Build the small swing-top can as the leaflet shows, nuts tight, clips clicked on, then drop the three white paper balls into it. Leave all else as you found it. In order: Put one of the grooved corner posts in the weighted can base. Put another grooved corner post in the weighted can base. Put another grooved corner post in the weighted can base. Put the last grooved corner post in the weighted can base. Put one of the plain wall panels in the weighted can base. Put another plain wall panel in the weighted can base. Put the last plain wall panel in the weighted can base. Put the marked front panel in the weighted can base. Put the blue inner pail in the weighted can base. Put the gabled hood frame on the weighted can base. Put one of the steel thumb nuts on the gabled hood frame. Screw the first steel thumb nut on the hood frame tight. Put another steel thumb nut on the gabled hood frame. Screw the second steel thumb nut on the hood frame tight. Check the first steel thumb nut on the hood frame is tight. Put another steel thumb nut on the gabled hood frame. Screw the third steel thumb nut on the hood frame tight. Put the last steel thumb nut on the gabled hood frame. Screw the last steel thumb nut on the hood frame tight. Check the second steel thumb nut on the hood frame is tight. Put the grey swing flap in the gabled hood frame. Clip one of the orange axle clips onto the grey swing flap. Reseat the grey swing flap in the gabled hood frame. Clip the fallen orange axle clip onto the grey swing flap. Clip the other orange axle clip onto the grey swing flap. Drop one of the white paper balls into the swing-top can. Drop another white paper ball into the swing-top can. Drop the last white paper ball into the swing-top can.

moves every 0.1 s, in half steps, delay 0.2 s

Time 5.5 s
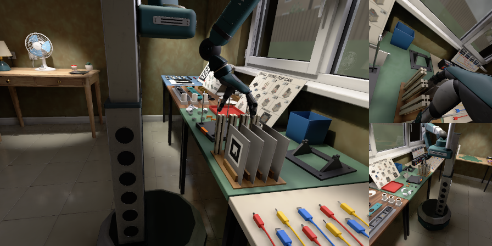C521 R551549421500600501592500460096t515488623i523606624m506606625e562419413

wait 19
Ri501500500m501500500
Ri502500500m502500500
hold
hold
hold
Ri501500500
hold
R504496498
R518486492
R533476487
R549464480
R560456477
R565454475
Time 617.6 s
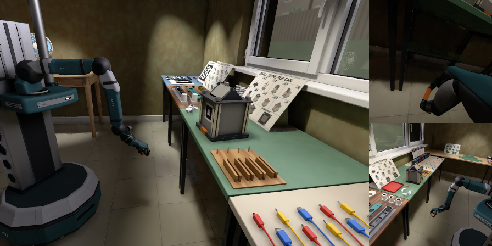C521 R445660525512593535595500468016t515526624i515570625m506544563e395525511

R500462500e500462500
R500462500e500462500
R500464500e500464500
R500464500e500464500
R500462500e500462500
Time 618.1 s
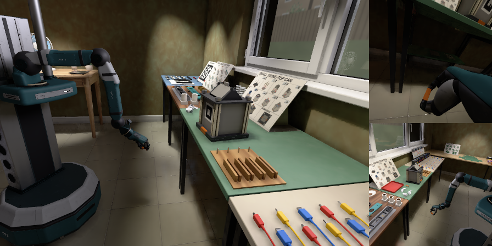C521 R445648525512593535595500468016t515526624i515570625m506544563e395515511

R500462500e500462500
R500468500e501466498
R500474500e502474501
R500480500e501478498
R498486499
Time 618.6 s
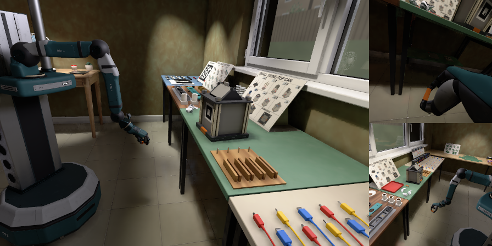C521 R445639525512593535595500468016t515526624i515570625m506544563e395505511

R498492499e500492500
hold
hold
hold
hold
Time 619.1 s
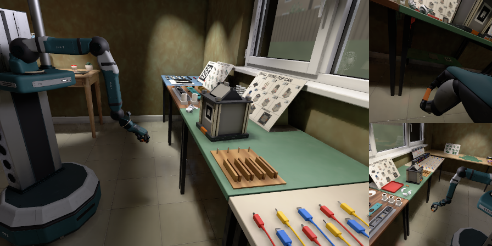C521 R445636525512593535595500468016t515526624i515570625m506544563e395502511

hold
R500494500e500494500
R500486500e500486500
R500476500e500478500
R500470500e500470500
R500462500e500462500
R500454500e500454500
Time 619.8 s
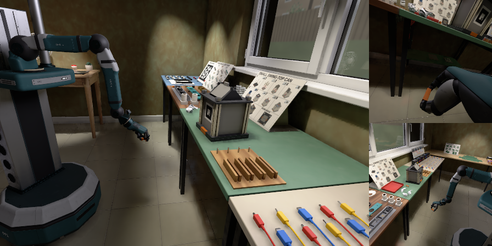C521 R445634525512593535595500468016t515526624i515570625m506544563e395499511

R500446500e500448500
R500450500e500450500
R500454500e500454500
R500454500e500454500
R500454500e500454500
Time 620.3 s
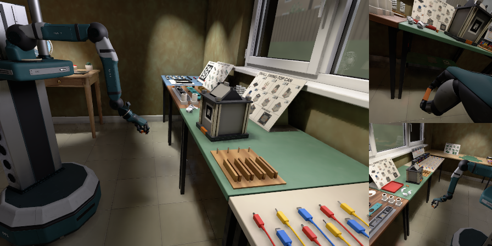C521 R444620525512593535595500468016t515526624i515570625m506544563e395487511

R500452500e500454500
R500454500e500454500
R500454500e500454500
R500456500e500456500
R500458500e500458500
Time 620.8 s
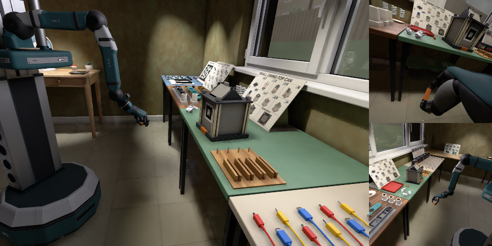C521 R445607525512593535595500468016t515526624i515570625m506544563e395474511

R500458500e500458500
R500460500e500460500
R500462500e500462500
R500462500e500462500
R500462500e500462500
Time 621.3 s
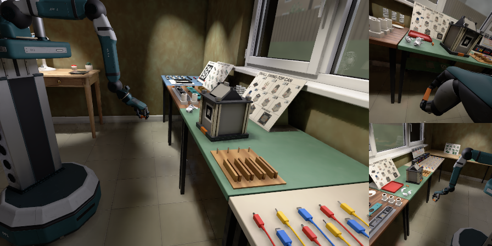C521 R445596525512593535595500468016t515526624i515570625m506544563e395462511

R500462500e500462500
R500462500e500464500
R500464500e500464500
R500464500e500464500
R500464500e500464500
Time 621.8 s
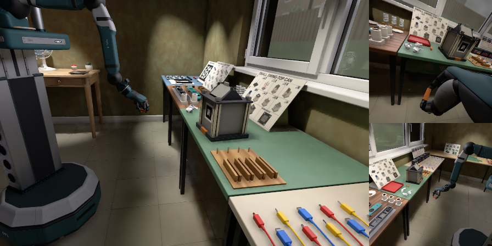C521 R445585525512593535595500468016t515526624i515570625m506544563e395452511

R500466500e500466500
R498466499e500466500
R500464500e500464500
R500464500e500464500
R500466500e500466500
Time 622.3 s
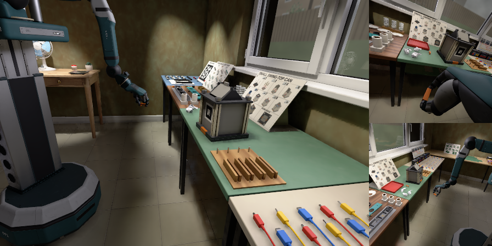C521 R445576525512593535595500468016t515526624i515570625m506544563e395442511

R500470500e501468498
R500476500e503476499
R500486500
hold
hold
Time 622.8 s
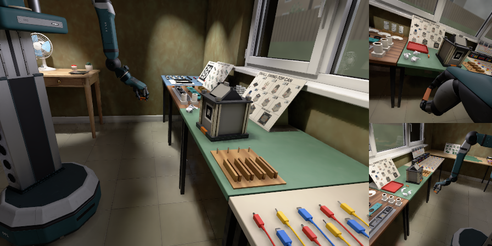C521 R445568525512593535595500468016t515526624i515570625m506544563e395434511

hold
hold
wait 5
R500496500
R500484500
R498470499
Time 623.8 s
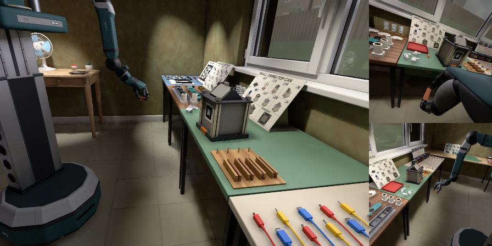C521 R445568525512593535595500468016t515526624i515570625m506544563e395433511

R499456502t500515496m500501499
R492446509500498500500
R476448533500492500500
R459456559500486500500
R447466576500482500500
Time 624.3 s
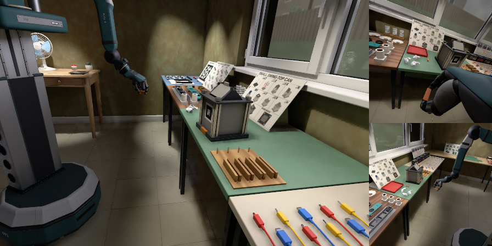C521 R443557527512593535595500469016t514526624i515570625m506545562e394424511

R441472582502480501500
R440476583502480501500
R439476585502480501500
R436476586502478501500
R435474585502478501500
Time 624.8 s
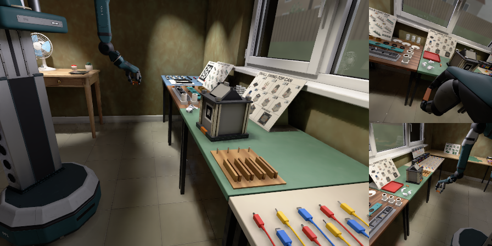C521 R428549547505593537599500486016t514526624i515570625m506545562e388414524

R432474581502478501500
R430474577500476500500
R425474574500476500500
R420474570502478501500
R418474566502478501500
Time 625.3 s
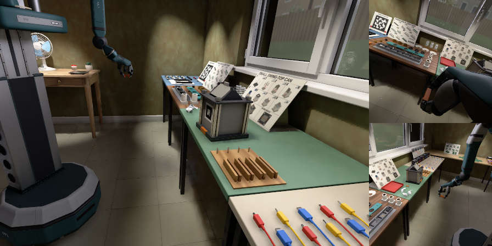C521 R410542568497593537600500507016t514526624i515570625m506545562e379407538

R416474562502476501500
R413472558502476501500
R408472555502476501500t502515496
R406474550502476501500
R407474548502476501500
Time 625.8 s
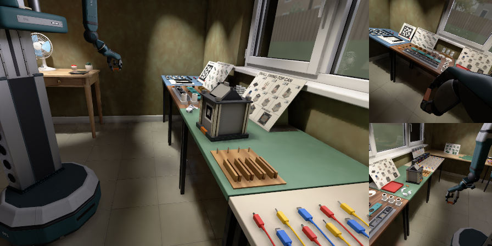C521 R390535582490593536596500526016t514526624i515570625m506545562e366400550

R406474547502474501500
R408474546502474501500
R424478539502480501500
R443484527501486503500
R469492514499492502500
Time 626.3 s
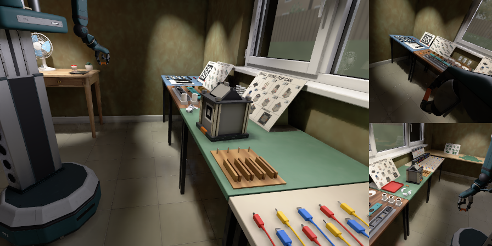C521 R364527595481592534587499550016t514526624i515570625m506545562e350393558

R487498506
hold
hold
hold
hold
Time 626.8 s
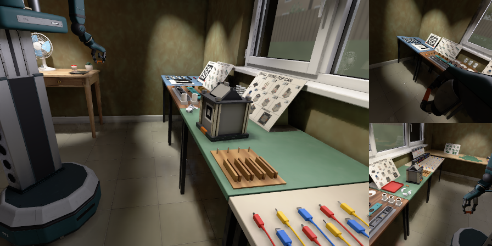C521 R358526598479592532584500554016t514526624i515570625m506545562e345391560

B501500500
B505500499
B511500498
B518500496
Rt503515496 B524500495
B529500494
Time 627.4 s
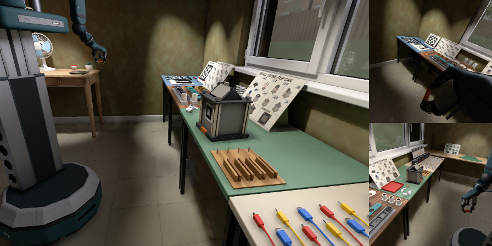C521 R360526597479592533584500554016t514526624i515570625m506545562e347391559

B535500493
B540500491
B545500490
B549499489
B554499489
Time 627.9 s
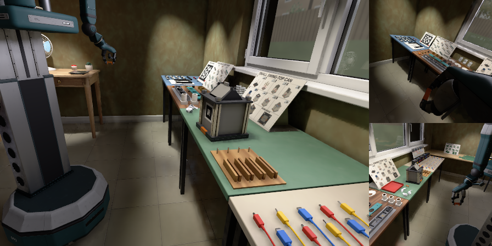C521 R381526588480592533586500551016t516526624i515570625m506545562e364391552

B558499490
B562499490
B564499488
B567499487
B570499487
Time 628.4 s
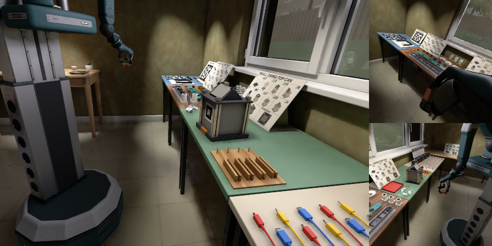C521 R413526573481592534588500548016t516526624i515570625m506545562e394391537

B571499487
B572499486
B573499486
B574499486
Rt500515496 B573499486
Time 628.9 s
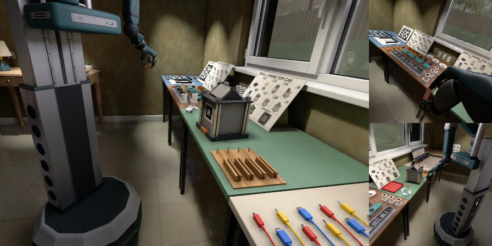C521 R449526554483592535590500543016t516526624i515570625m506545562e431391518

B572499486
B570499486
B569499486
B566499487
B564499488
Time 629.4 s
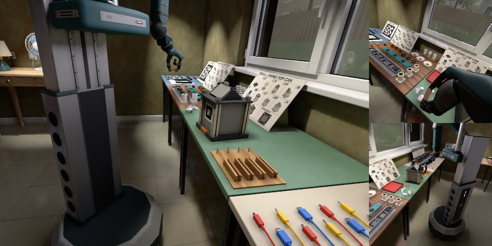C521 R491526529485592536593500538016t515526624i515570625m506545562e469391496

B561499489
B557499490
B552500490
B548500491
B544500491
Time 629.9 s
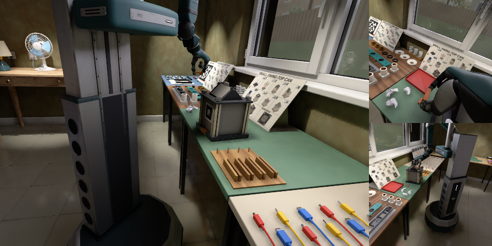C521 R521526509486592537594501534016t515526624i515570625m506545562e500391475

B538500491
B533500493
B527500494
B522500495
B516500497
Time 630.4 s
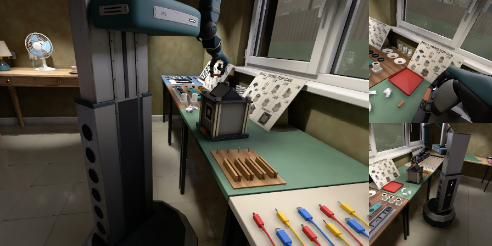C521 R543526493488592537595500531016t515526624i515570625m506545562e520391460

B510500498
hold
hold
hold
hold
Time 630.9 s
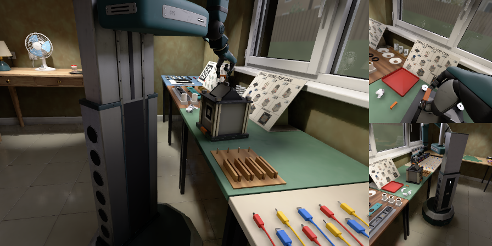C521 R549526488488592537595500530016t515526624i515570625m506545562e526391455

hold
hold
hold
hold
hold
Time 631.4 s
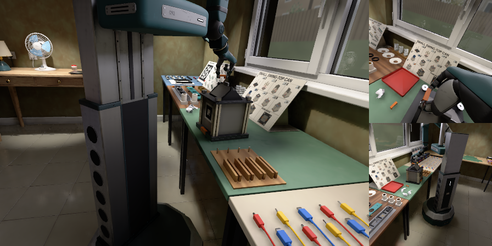C521 R549526488488592537595500530016t515526624i515570625m506545562e526391455

hold
R493512500505502499500
R488526500510504499500
R491528499
R497520501503500499500
R498510499
hold
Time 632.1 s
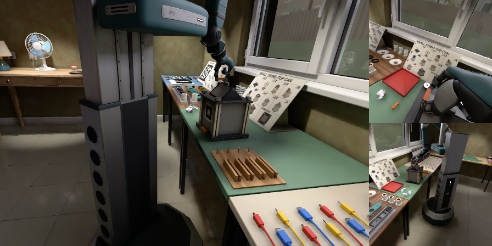C521 R547530489489591541596499528016t515526624i515570625m506545562e528396458

hold
hold
hold
hold
hold
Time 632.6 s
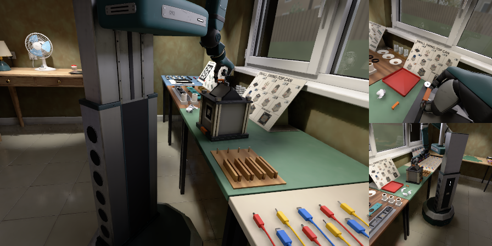C521 R547531489489590541596498528016t515526624i515570625m506545562e529398459

R501500498
R503502499
R503506499
R500508500
R500508500
R500506500
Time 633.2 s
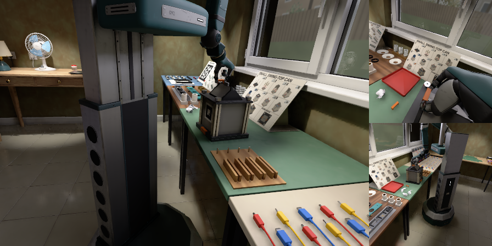C521 R547532489490590541596498528016t515526624i515570625m506545562e530398459

R500508500
R500510500
hold
hold
hold
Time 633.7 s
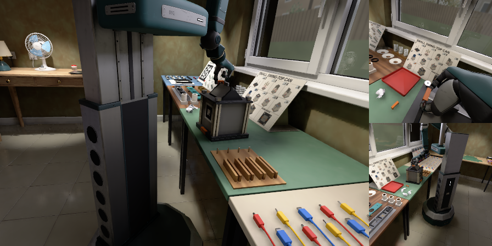C521 R547533489490590542596498528016t515526624i515569625m506545562e530400460

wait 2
R500504500
R500500500t501511498i502488497
R500500500t500504499i500496499
Rt500499500i500501500
R500500500t500497500i500503500
Rt500497500i500503500
hold
Rt500497500i500501500m500500501
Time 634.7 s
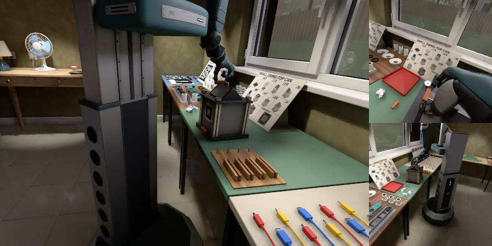C521 R547533489490590541596498528019t515524624i515572625m506545562e530399460

Rm500499505
Rm500499506
Rm500500506
Rm500500506
Rm500500505
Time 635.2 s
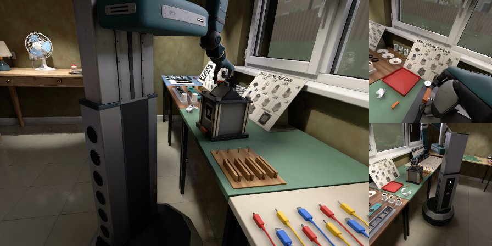C521 R547533489490590541596498528023t515521624i515573625m506544567e530399460

Rm500499505
Rt501505500i500495500
hold
Rt500505500i500495500
Rt500501500i499500500
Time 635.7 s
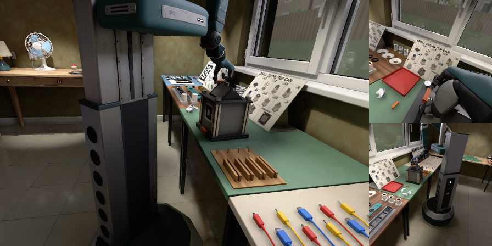C521 R547533489490590541596498528022t515521624i515573625m506543574e530399460

Rt500502499i500496499m500500499
Rm500500497
Rt500503499i501495499
Rm500500497
Rm500500498
hold
Rm500500499
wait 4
R501496498
R501494498
R498492499
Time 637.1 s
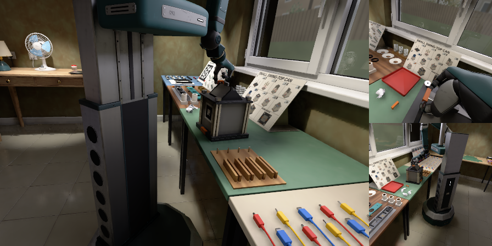C521 R547533489490590541596498528017t515524624i515570625m506543570e530399460

R498492499
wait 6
Rt500502500i500498500
Rt501500500i500499500
Rt500498500i500502500
R500498500t500495500i500504500
Rt500495500i500505500
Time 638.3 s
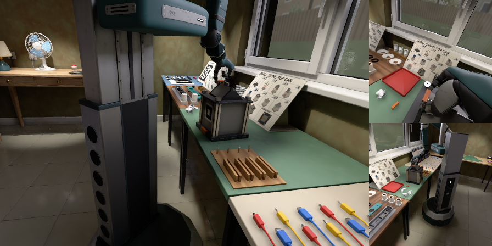C521 R547532489490590541596498528018t515524624i515571626m506543570e529398459

Rt500496500m500500501
Rt500497500m500500503
hold
R500486500m500500503
R500462500
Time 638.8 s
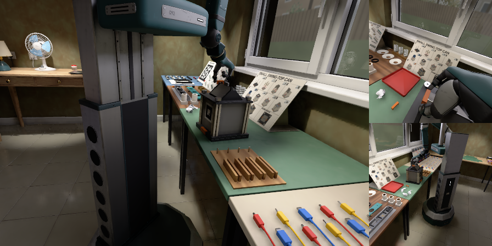C521 R547532489490590541596498528026t515519624i515576626m506543571e529398459

R510450499498500499500
R529454498494500499500m500500501
R555476502492502498500
R579506504490502497500
R592526505488502497500
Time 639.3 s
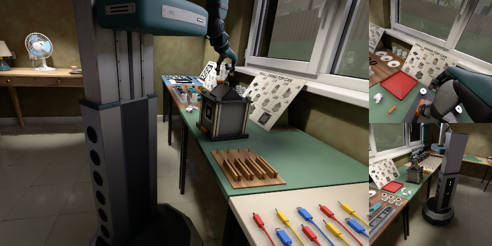C521 R552522489491592539596498528027t515518624i515576626m506543574e526389454

R597532503488502497500
R598530502489500496500
R599530500487498495500
R599530500488498497500
R598530499488498497500
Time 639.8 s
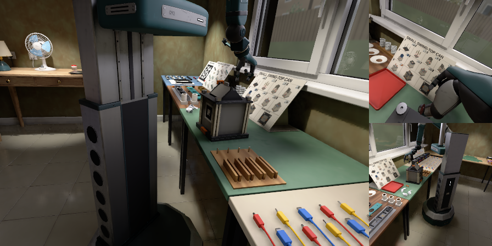C521 R574528490493595530596499527027t515518624i515576626m506543574e534394450

R586526499490496497500
R565520499492498498500
R543512497494498499500
hold
R504500498
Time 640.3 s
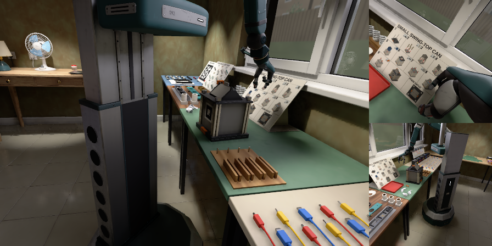C521 R599537490494598519595500530027t515518624i515576626m506543574e543405448

hold
hold
B498500499
B491500497
B481500493
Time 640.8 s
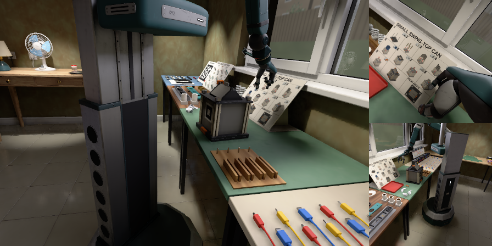C521 R600537490494598518595500530027t515518624i515576626m506543574e544407448

B471500489
B462501485
B454501482
B447501481
B441501479
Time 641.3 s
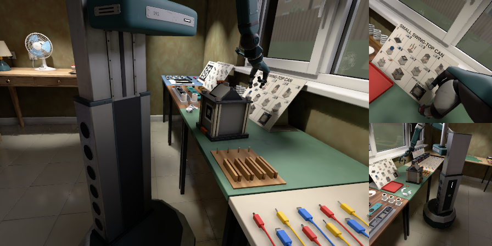C521 R591537493495598519596500526027t515518624i515576626m506543574e535407452

B436501476
B433501475
R501500498 B433502474
B433502474
R501500498 B435501477
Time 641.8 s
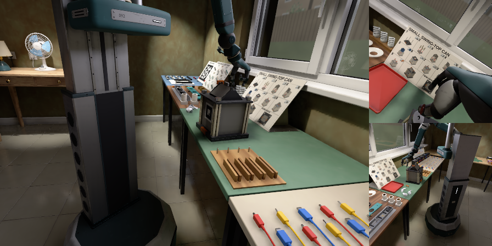C521 R571537503497598519598500518027t515518624i515576626m506543574e512407467

B438501478
B442501478
B448501480
B457501484
R500500500 B465501487
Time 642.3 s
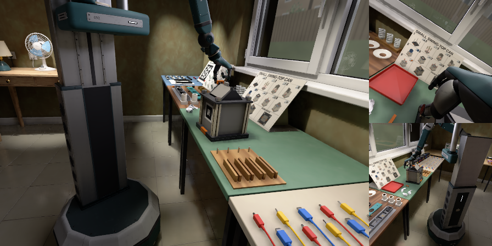C521 R553537513498598519599500510027t515518624i515576626m506543574e490407484

B474500491
B483500495
hold
hold
hold
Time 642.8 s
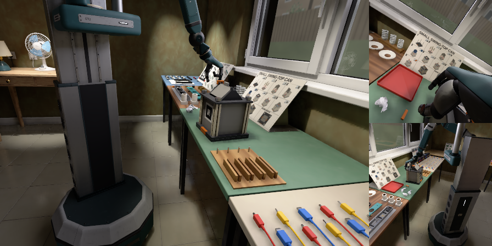C521 R543537520499598519600500506027t515518624i515576626m506543574e479407493

B499500500
hold
hold
hold
hold
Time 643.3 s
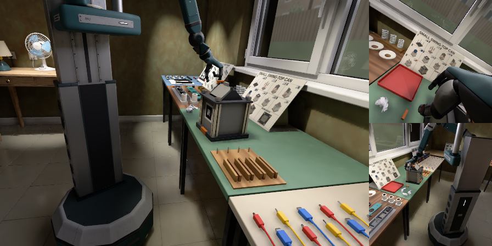C521 R543537521499598519600500506027t515518624i515576626m506543574e478407494

R500522500
R500550500498498499500
R502576501497496501500
R503590502497496501500
R502598501497496498500
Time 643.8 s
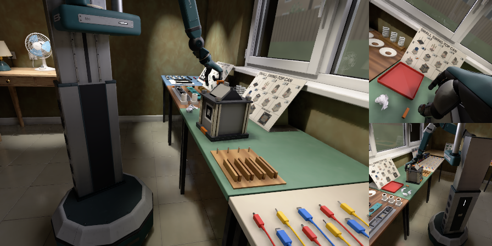C521 R543542520499598519600500506027t515518624i515576626m506543574e480411494

R502600501497496498500
R503600499497496498500
R503594499498496499500
R500570500498498499500
R500542500
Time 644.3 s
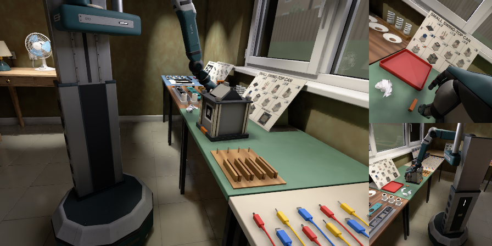C521 R544571521498599515599500511027t515518624i515576626m506543574e485435496

R501518498
hold
hold
hold
hold
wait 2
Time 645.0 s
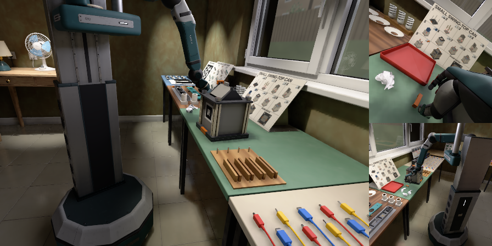C521 R544579521498599515599500511027t515518624i515576626m506543574e485446496

hold
R500526507500498500500
R499552513498496499500
R499554509
R501540503
R498522499
hold
